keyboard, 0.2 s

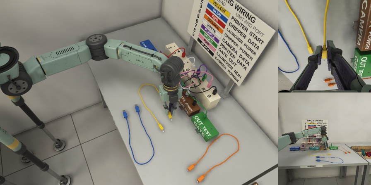R 136 826 476, 5 98 -20, 97 0 25, 11. Base. Camera 896, 0 82 57, 100 0 0

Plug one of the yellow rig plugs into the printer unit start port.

> a6 r19 w5 i2 e3 x11
